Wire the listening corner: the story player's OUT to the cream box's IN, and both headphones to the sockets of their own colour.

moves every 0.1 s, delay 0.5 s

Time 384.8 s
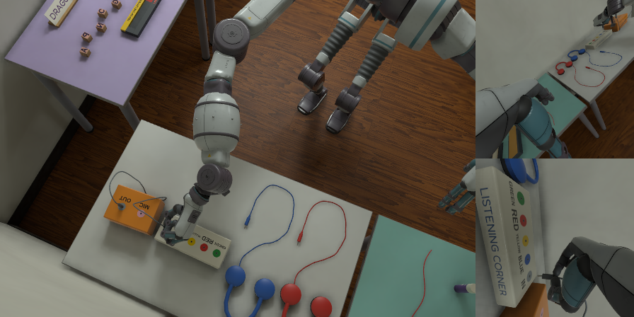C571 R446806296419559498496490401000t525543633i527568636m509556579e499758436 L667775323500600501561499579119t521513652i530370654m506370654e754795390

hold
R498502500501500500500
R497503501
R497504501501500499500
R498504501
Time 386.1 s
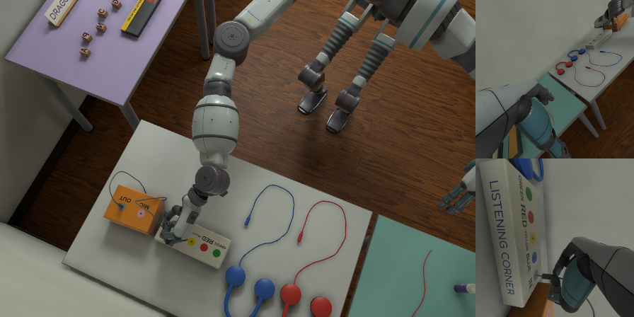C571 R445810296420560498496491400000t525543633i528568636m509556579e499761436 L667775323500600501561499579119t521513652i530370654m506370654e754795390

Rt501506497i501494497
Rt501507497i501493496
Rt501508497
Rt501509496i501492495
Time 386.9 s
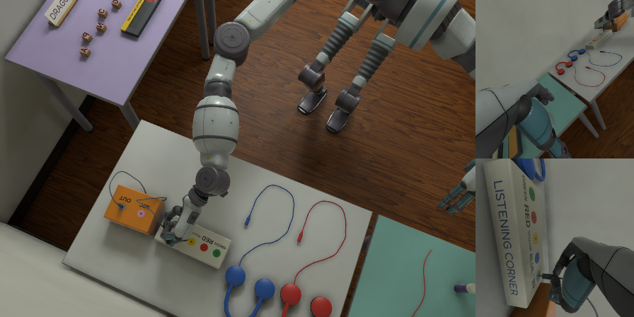C571 R445812296420560498496491401000t525543633i527568636m509556579e499762436 L667775323500600501561499579119t521513652i530370654m506370654e754795390

R499508500
R499509500
R499509500
R499510500
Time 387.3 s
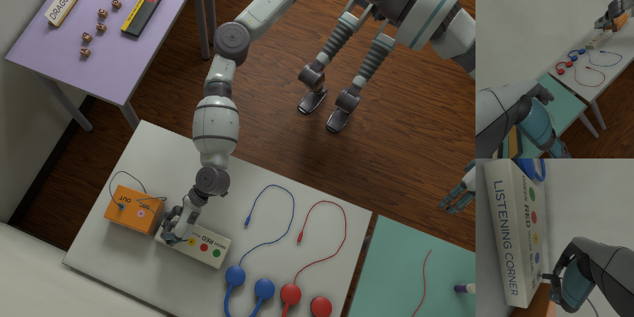C571 R445812296420560498496491401000t525544633i527568636m509556579e499762436 L667775323500600501561499579119t521513652i530370654m506370654e754795390

R499512500
R499512500
R499511500
R498511500
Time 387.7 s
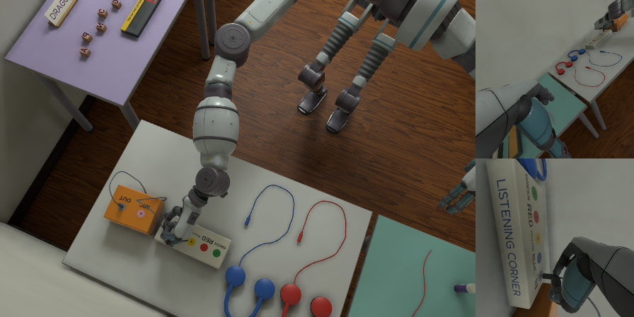C571 R445813296420560497496491401000t524544633i527568636m509556579e500763436 L667774323500600501561500579119t521513652i530370654m506370654e754795390

hold
hold
R499507499t502505498i501495498
R499503500t501500500i500499500
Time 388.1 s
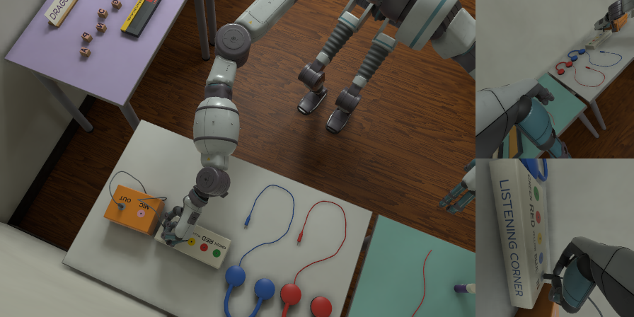C571 R445814296420560497496490401000t523544633i527568635m509556579e500764436 L667774324500600501561500579119t521513652i530370654m506370654e754795390

R499501500t500499500i500501500e499495500
R499498500
R498496500t500499500i500501500
R497496500t501498500i500502500
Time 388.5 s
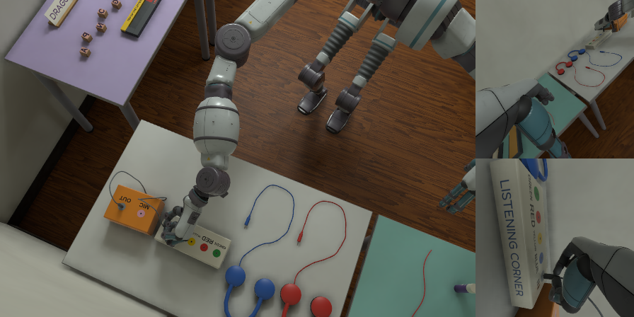C571 R445814297420560497496490401000t523544632i527569635m509556579e500764436 L667774324500600501561500579119t521513652i530370654m506370654e754795390

R497497501t500496500i499504500
R498499501t500497500i499505500m500499503
Rt500499500i499504500m500499508
R499500500t501501500m500498509
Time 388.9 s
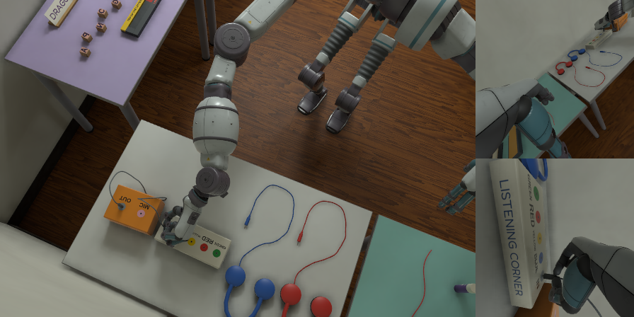C571 R445814297420560498496491400000t522543633i527570635m509556579e499763436 L667775323500600501561499579119t521513652i530370654m506370654e754795390

Ri500502500m500500509
Rt501500501i500501500m500500506
Rt501502501i500498500m500501504
Rt500505500i500495500
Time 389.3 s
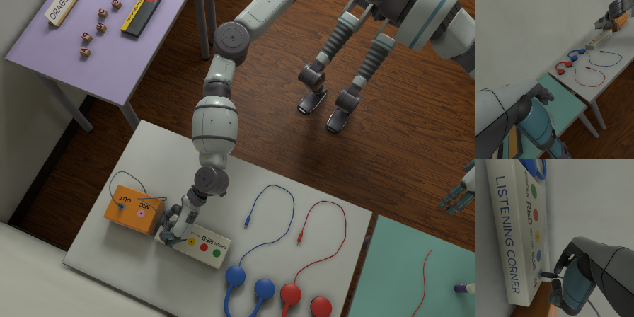C571 R444813297420560498496491401005t523539632i527574635m509555581e499762436 L667774323500600501561499579119t521513652i530370654m506370654e754795390

Rt500505500
Rt500504500i500495500
Rt500503500i500495500
Rt500499500i500495500
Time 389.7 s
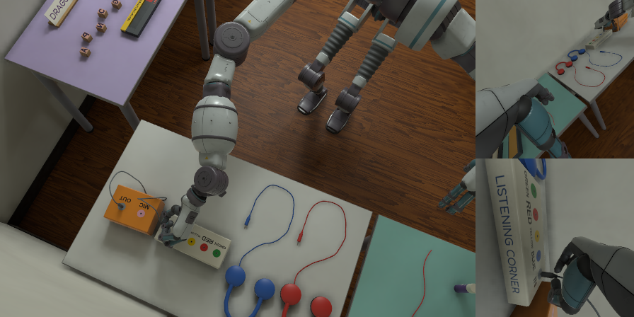C571 R444813297420560498496491400005t524540633i527576635m509554591e499762436 L667774323500600501561499579119t521513652i530370654m506370654e754795390

Rt501502498i501497498
Rt502510495i502490494m500500497
Rt503519490i504484489m500499496
Rt503520489i504482489m500500496
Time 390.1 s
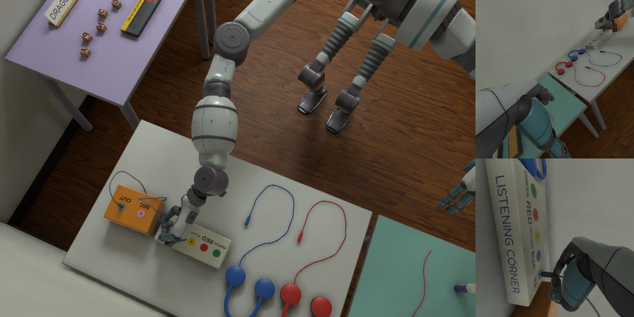C571 R444813297420560498496491400000t524545633i527570635m509555593e499762436 L667774323500600501561499579119t521513652i530370654m506370654e754795390

Rm500500496
R499502499t503519490m500500496
R498505499m500500496
R498507500t503517491i503485491m500500496
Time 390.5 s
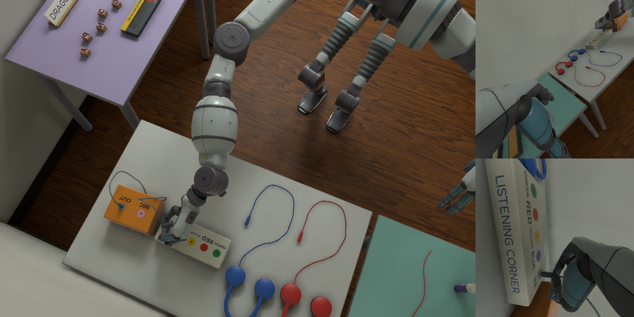C571 R444813297420560498496491401000t524546632i528568634m509555591e499762436 L667775323500600501561499579119t521513652i530370654m506370654e754795390

R498509501t504519490i504483490m500500496
R498511501m500500496
R499513501t504518490
R499515501m500501498
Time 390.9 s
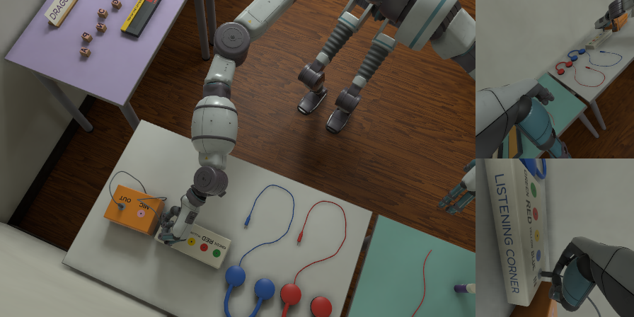C571 R443813297420559497496491401000t524547632i528567634m509554586e499762436 L667774323500600501561499579119t521513652i530370654m506370654e754795390

R499517501
hold
hold
hold
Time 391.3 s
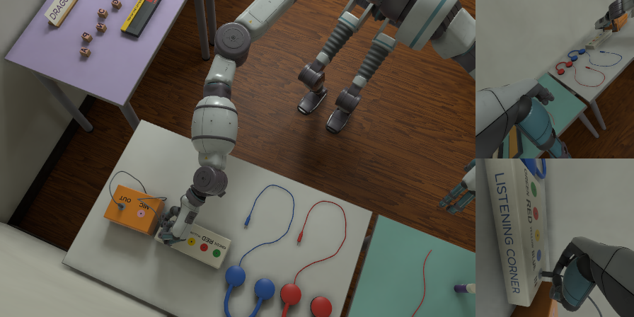C571 R443813297420560497496490401000t523548632i528568634m509555580e499763436 L667774324500600501561500579119t521513652i530370654m506370654e754795390

hold
R499509500
R499505500
R499502500
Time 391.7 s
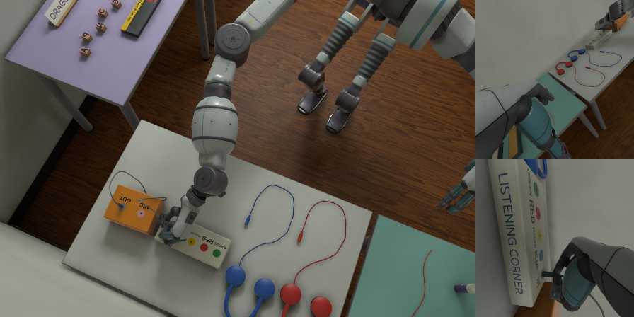C571 R443815297420560497496490401000t523548631i528568634m509555579e499764436 L667774324500600501561500579119t521513652i530370654m506370654e754795390

R499500500
R499499500501500501500
R500498500
hold
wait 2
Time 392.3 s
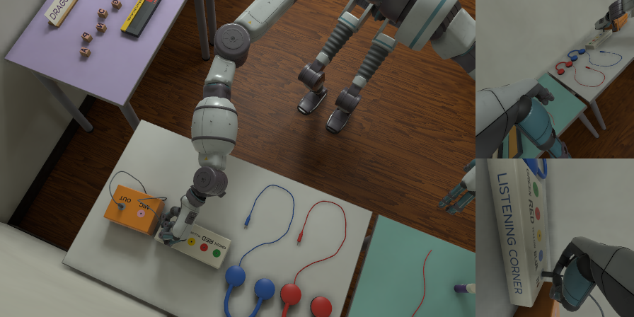C571 R443814297420560497496490401000t523548632i528568634m509555579e499764436 L667775323500600501561499579119t521513652i530370654m506370654e754795390

hold
R500498501
R500497501
hold
hold
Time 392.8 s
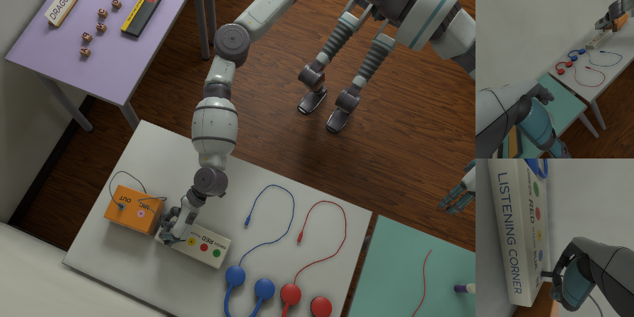C571 R443814297419559498496491400000t523548632i528568634m509555579e499764436 L667775323500600501561499579119t521513652i530370654m506370654e754795390

hold
hold
hold
R500499501t503516492i503485491m500500501
R501501501t501505496i501496496m500499506
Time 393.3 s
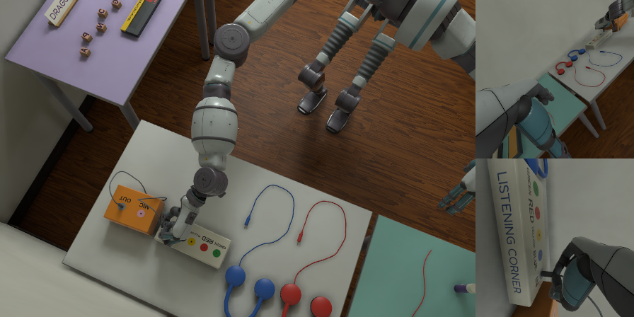C571 R443814297419559498496491400000t524548632i528567634m509555579e499763436 L667775323500600501561499579119t521513652i530370654m506370654e754795390

Rt500492501i499509500m500500507
Rt500488503i498513501m500498510
Rt500487503i498513501m499500509
R501501500t500494501i499506501
R504500499t500499499
R507498499i500499500
R514493499
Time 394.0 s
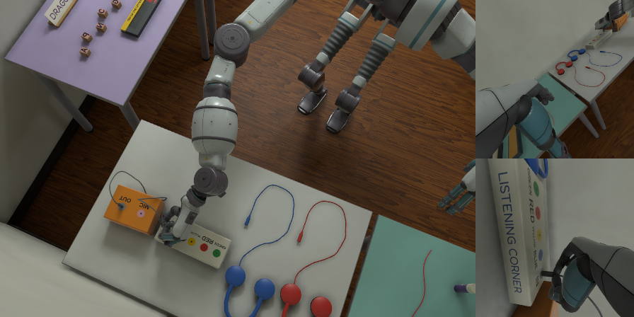C571 R443814297419559498496491400000t524544632i527572634m509555585e499764436 L667774323500600501561499579119t521513652i530370654m506370654e754795390

R521489500500501499500e498489501
R528485500500503497500
R530484501500506495500
R529488503500512490500
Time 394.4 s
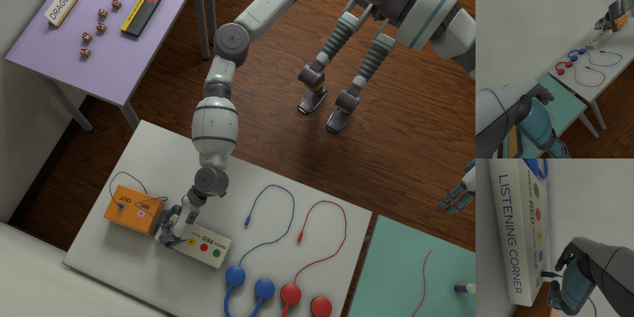C571 R444814297420559498496491400012t524536634i526582635m508555593e499763436 L667775323500600501561499579119t521513652i530370654m506370654e754795390

R525493505499517486500
R523496506498520484500
R522498507496521484500
R522498508495521484500
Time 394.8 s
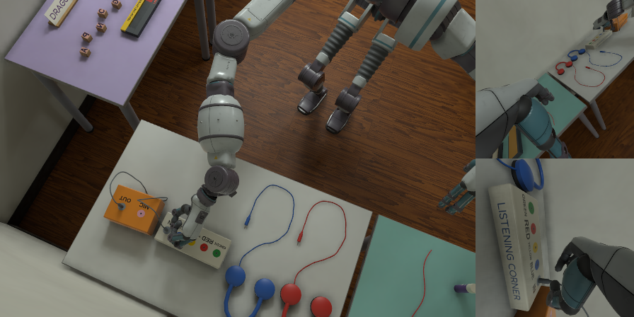C571 R453809297421561500493491401012t524536633i526581635m508555593e499760437 L667774323500600501561499579119t521513652i530370654m506370654e754795390

R520498509494521485500e510496492
R520498508492521485500e507496494
R519498509491522486500e503499498
R519499510490522486500e499502501
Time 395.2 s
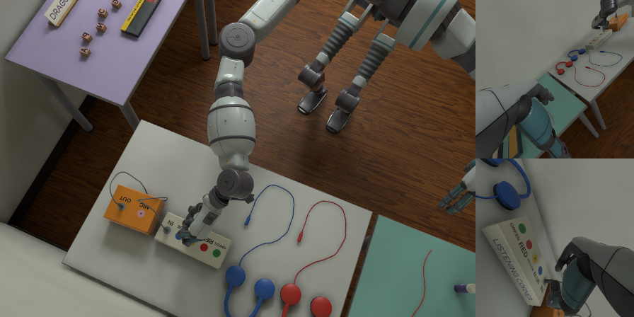C571 R464807300437576515468492406012t524536633i526581635m508555593e504758432 L667775323500600501561499579119t521513652i530370654m506370654e754795390

R520499510489521487500e494503505
R519498510488521488500
R520500511487521489500
R521500511487522491500
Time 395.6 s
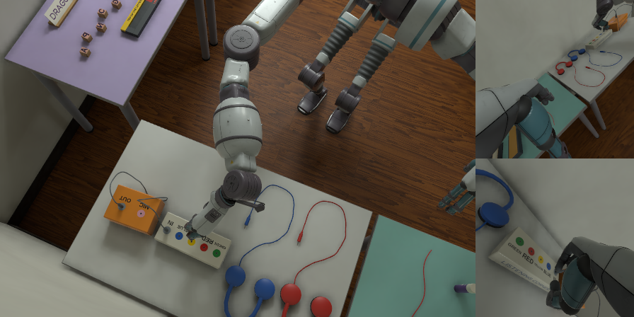C571 R474807304461590522440493421012t524536633i526581635m508555593e508757429 L667774323500600501561499579119t521513652i530370654m506370654e754795390

R521500512486522492500
R522500511485521493500
R521501512485521494500e489512512
R523501512484521495500e491513510
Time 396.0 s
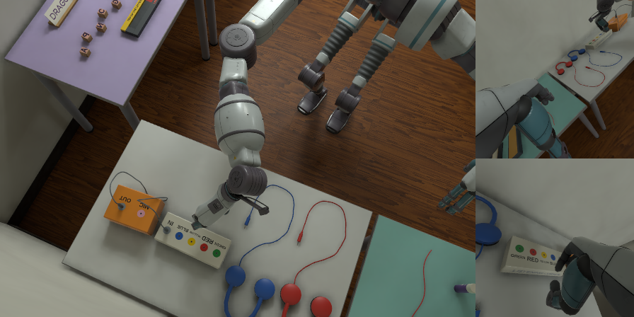C571 R484806308484598514417495444012t524536633i526581635m508555593e505758431 L667775323500600501561499579119t521513652i530370654m506370654e754795390

R523501512484522496500e494515508
R525503512484522498500
R525506512484522500500
R527517512484521501500
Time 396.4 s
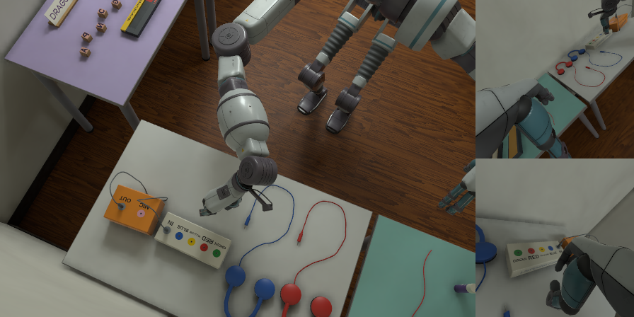C571 R493806312497600494404496474012t524536633i526581635m508555593e500763436 L667775323500600501561499579119t521513652i530370654m506370654e754795390

R529527513485521502500
R531538513486520503500e515534495
R531542512487519504500e519534494
R526536509490515504500e518529494
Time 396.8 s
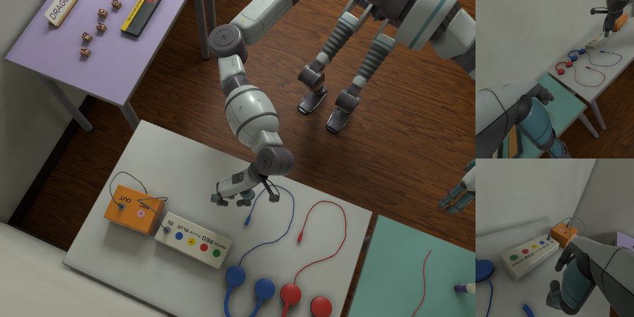C571 R503806316496595471400498506012t524536633i526581635m508555593e497770440 L667774323500600501561499579119t521513652i530370654m506370654e754795390

R518526506493510504500
R509513503497505502500
hold
hold
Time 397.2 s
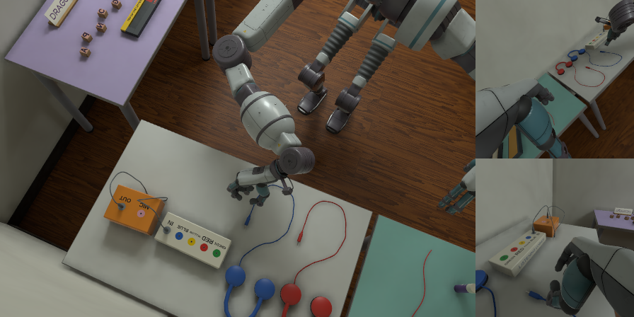C571 R514818321482586453407500536012t524536633i526581635m508555593e500783439 L667774323500600501561499579119t521513652i530370654m506370654e754795390

hold
R500500500500500500500
hold
R499501497
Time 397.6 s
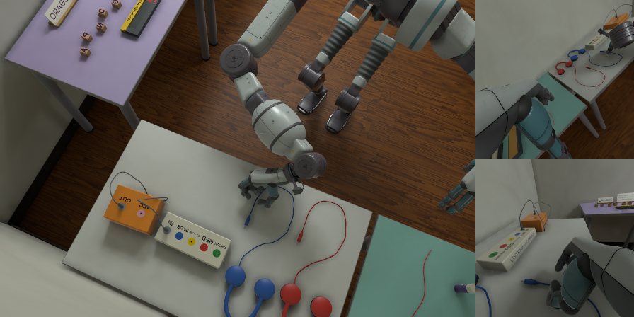C571 R520826323472581448412500547012t524536633i526581635m508555593e506792438 L667775323500600501561499579119t521513652i530370654m506370654e754795390

R497503491
R495504484
R493505478
R492507477e512495488
R493510480e511496490
R494510486
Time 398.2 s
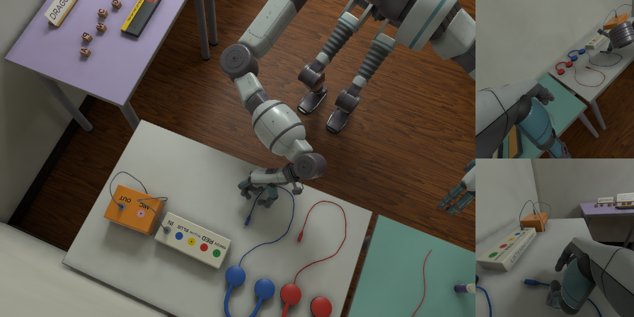C571 R519827323472581448412500547012t524536633i526581635m508555593e506792437 L667774323500600501561499579119t521513652i530370654m506370654e754795390

R496510491
R498509496
R499507498
hold
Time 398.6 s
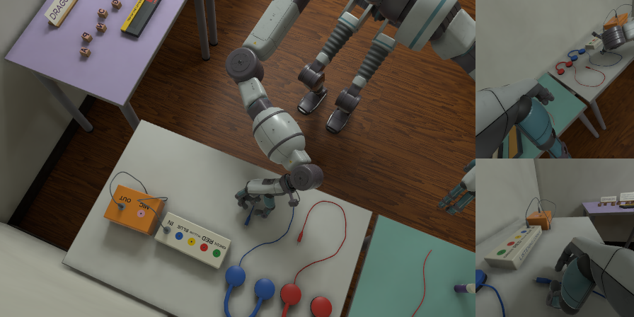C571 R517829314472581449412500547012t524536633i526581635m508555593e511791433 L667775323500600501561499579119t521513652i530370654m506370654e754795390

R500502500
hold
R500502500
hold
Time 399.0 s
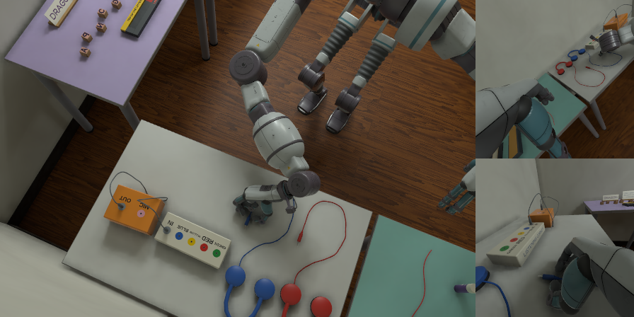C571 R515833311472581449412500547012t524536633i526581635m508555593e514792431 L667775323500600501561499579119t521513652i530370654m506370654e754795390

Rt499502500i500497500
Rt500503500i501495500
hold
Rt499503500i500495500
Ri500495500
Ri500495500
Rt499503500i500495500
